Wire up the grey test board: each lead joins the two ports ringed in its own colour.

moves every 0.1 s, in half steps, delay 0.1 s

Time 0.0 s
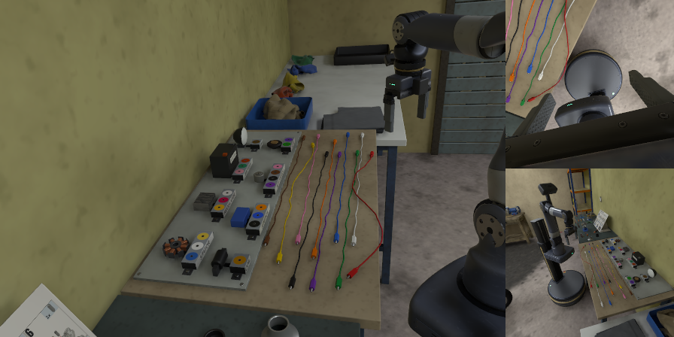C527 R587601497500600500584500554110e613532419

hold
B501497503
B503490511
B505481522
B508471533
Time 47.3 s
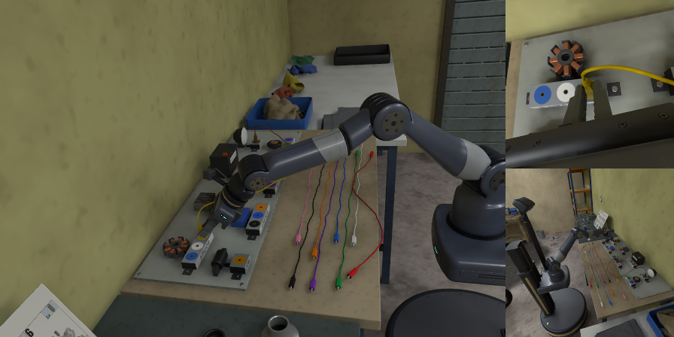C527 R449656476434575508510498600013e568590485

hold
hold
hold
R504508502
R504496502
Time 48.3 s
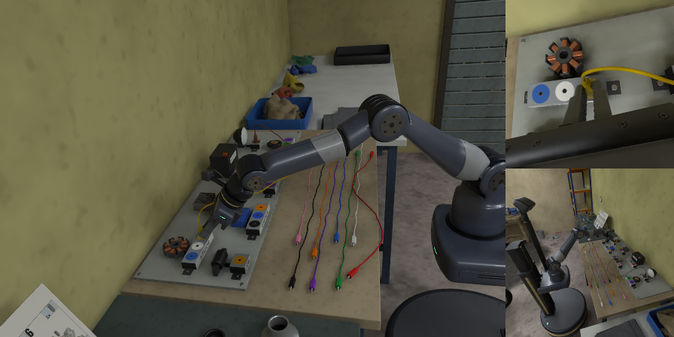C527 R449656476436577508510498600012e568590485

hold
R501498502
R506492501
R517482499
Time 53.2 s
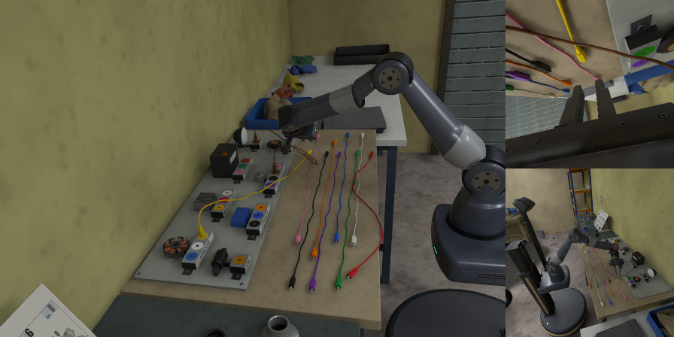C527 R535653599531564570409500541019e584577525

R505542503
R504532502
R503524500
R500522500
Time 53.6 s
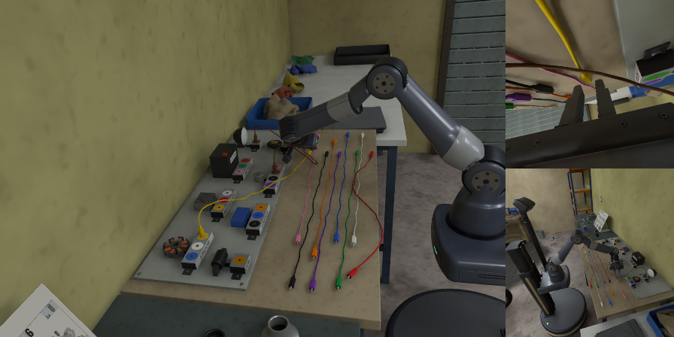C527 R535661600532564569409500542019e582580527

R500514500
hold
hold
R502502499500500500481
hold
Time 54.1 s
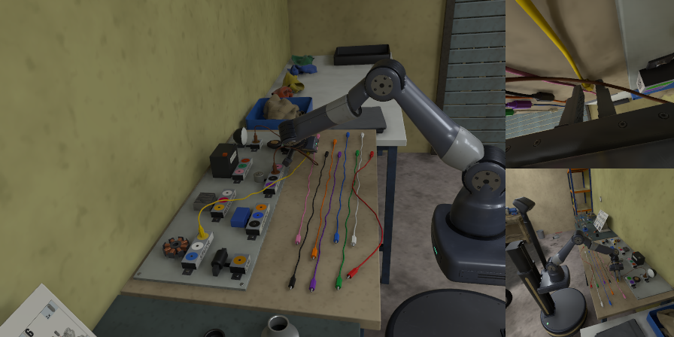C527 R535663600532564570409500542019e581581527

hold
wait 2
R500502500500500503500
hold
hold
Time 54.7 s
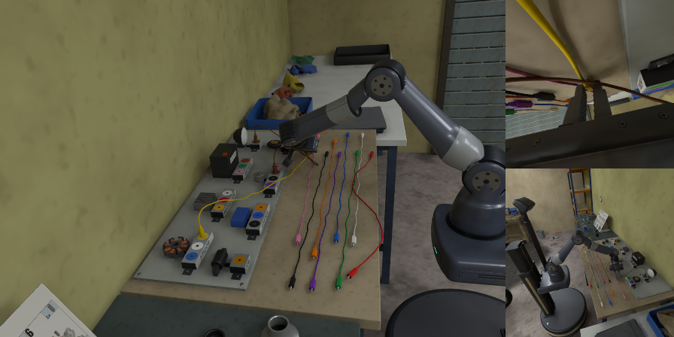C527 R535663599532564570409500542012e581581527

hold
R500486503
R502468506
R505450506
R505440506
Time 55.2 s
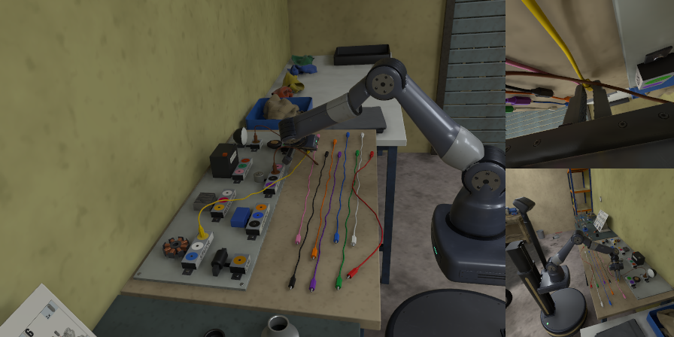C527 R535659600532565570409499542012e583578527

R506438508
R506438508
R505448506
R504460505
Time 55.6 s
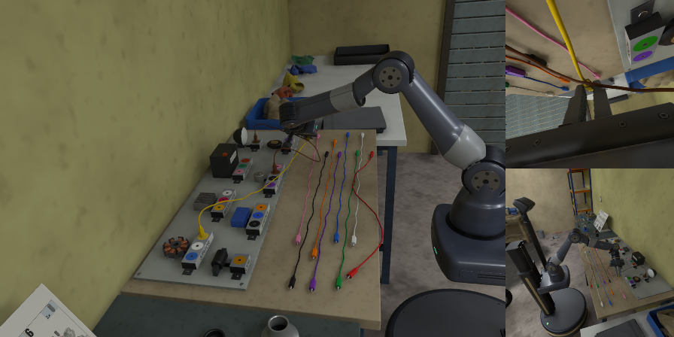C527 R536646602532565569409499542013e587574526

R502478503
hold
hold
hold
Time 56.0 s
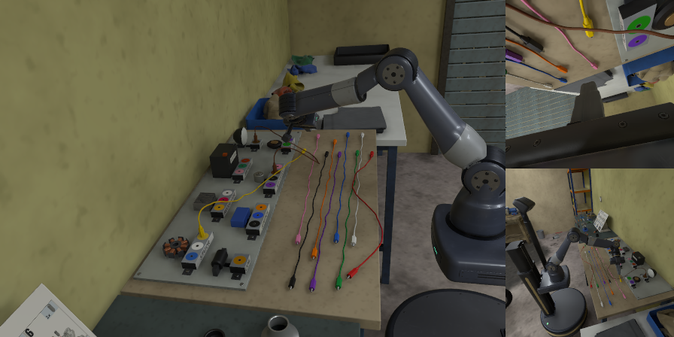C527 R536642602532565569409499542000e588574526

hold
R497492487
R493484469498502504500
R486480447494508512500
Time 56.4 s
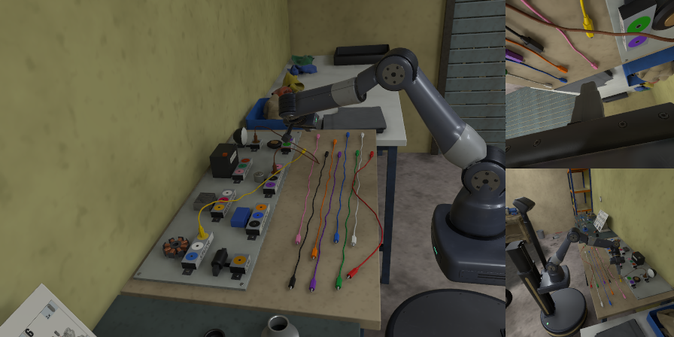C527 R536641600532565569409499542000e588573524

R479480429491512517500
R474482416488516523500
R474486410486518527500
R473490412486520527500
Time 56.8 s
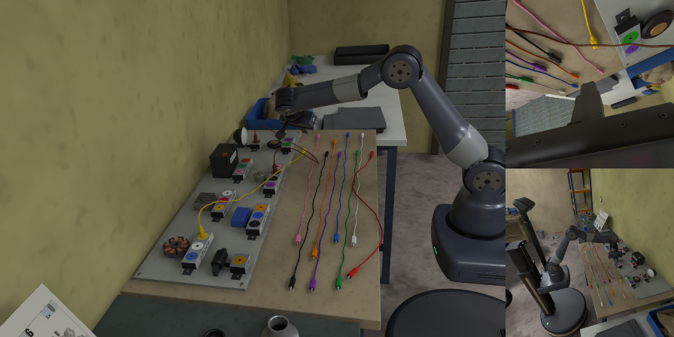C527 R531637584528574561415490551000e590569518

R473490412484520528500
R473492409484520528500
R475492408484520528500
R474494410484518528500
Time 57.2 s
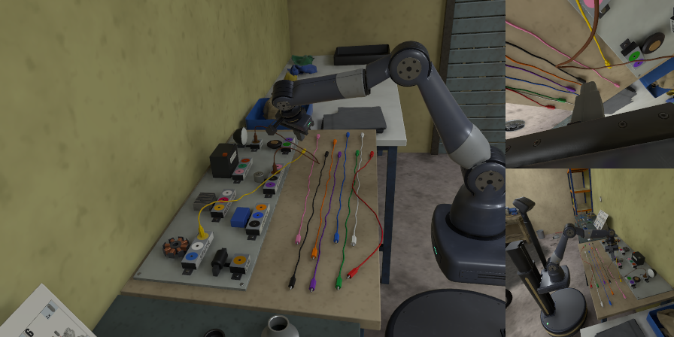C527 R525636565519585549427479565000e592566512

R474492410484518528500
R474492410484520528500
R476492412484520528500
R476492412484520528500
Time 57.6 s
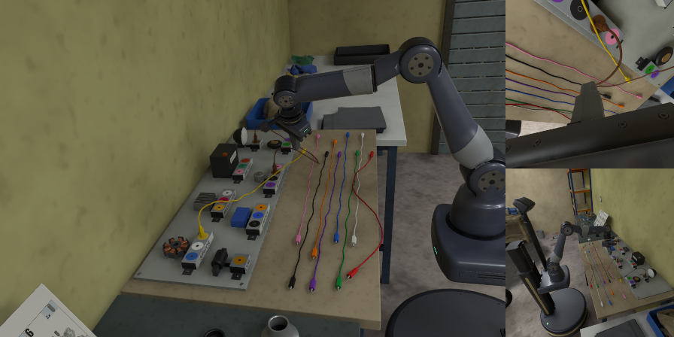C527 R519634547509592539440474575000e595564508

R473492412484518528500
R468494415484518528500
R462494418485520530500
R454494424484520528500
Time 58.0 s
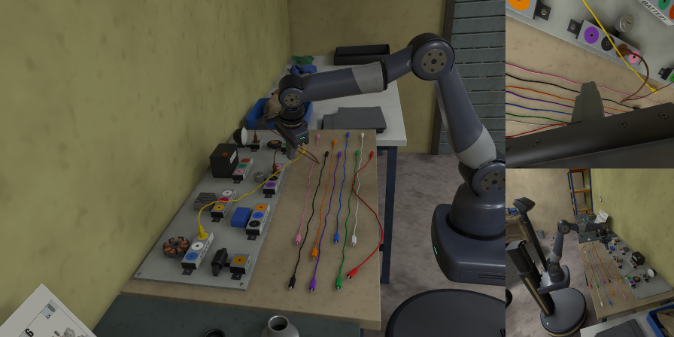C527 R512633526491596526460472587000e600561502

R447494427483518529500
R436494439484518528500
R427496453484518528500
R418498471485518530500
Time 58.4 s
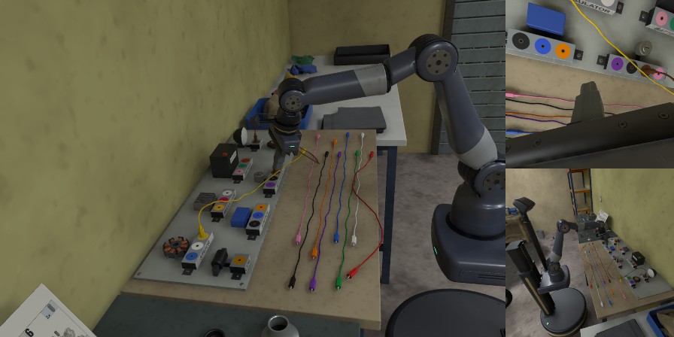C527 R499632511474595518478476595000e597563499

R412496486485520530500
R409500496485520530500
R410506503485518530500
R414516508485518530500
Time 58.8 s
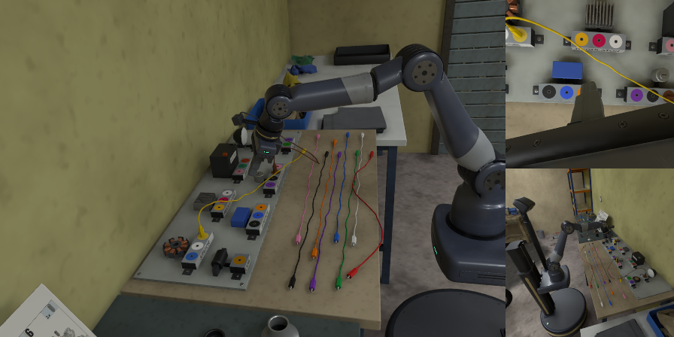C527 R480632508456589513497485599000e588569499

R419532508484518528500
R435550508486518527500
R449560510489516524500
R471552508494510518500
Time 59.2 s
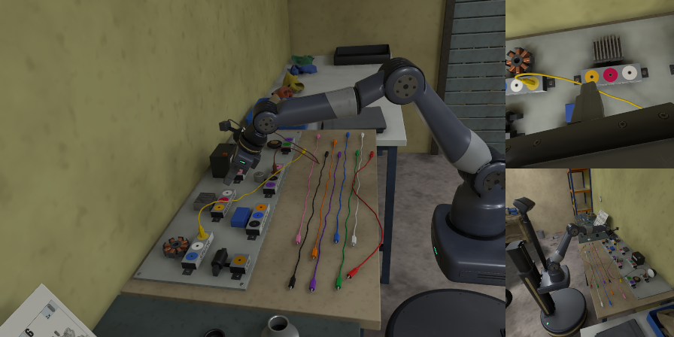C527 R463641509441580510513497599000e579576500

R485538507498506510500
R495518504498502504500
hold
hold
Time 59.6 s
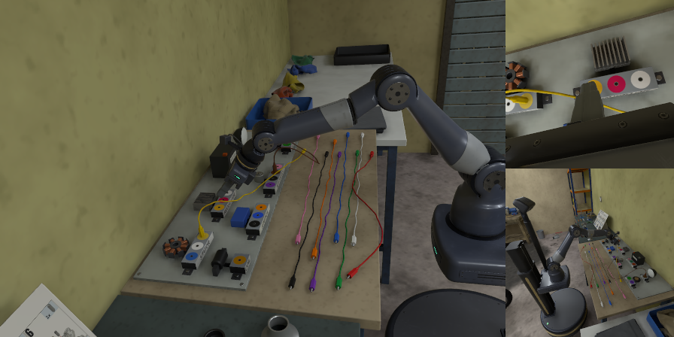C527 R459648509437577510517500599000e577578500

hold
R510488510502496496540
R520476522505492491540
R532464533511488481540
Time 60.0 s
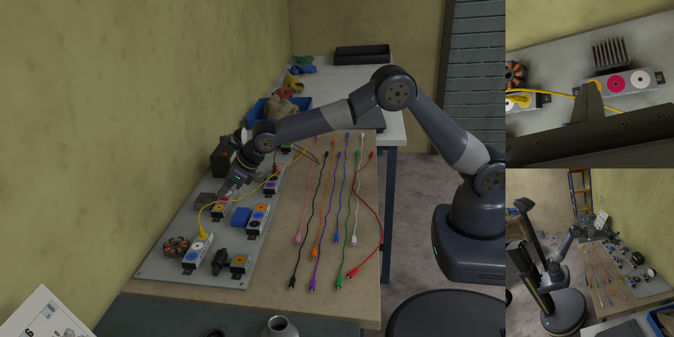C527 R461646511438578510515499599008e579576501

R538460541514484476540
R542458549514480473534
R544462552516480472500
R548470554516480472500
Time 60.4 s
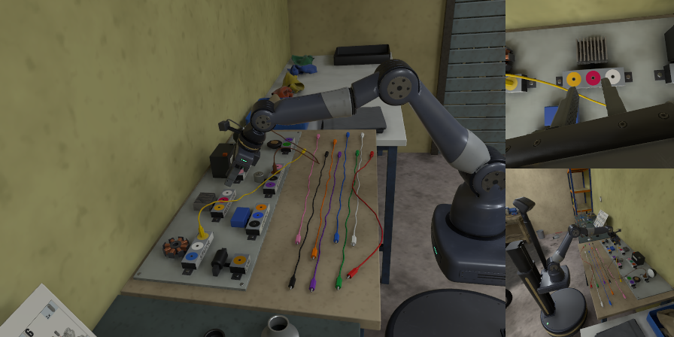C527 R469638520452587511500487599044e580575505

R548478554515480470500
R549484555515482470500
R551490557516482472500
R549492555514480473500
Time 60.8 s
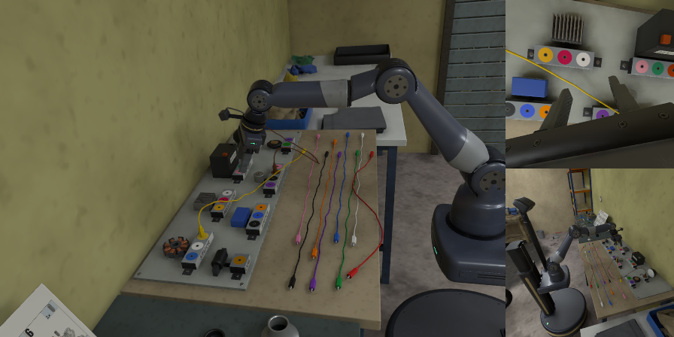C527 R479634532469594516482478596056e580576509

R549494558516480472500
R549498558516482472500
R549496555516482472500
R549496555516480472500
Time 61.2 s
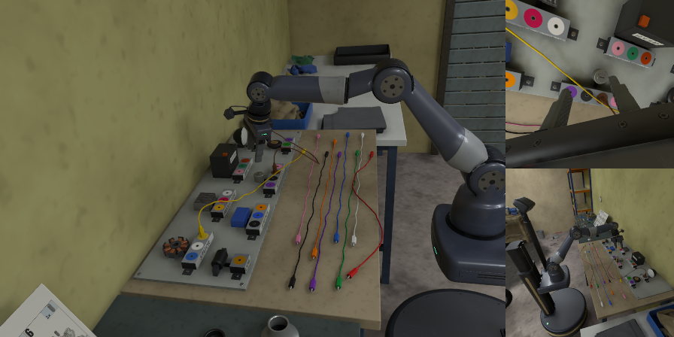C527 R489633545486596524463473589056e580577512

R547496555516480472500
R548496557516480472500
R549496555516482472500
R549496555516482472500
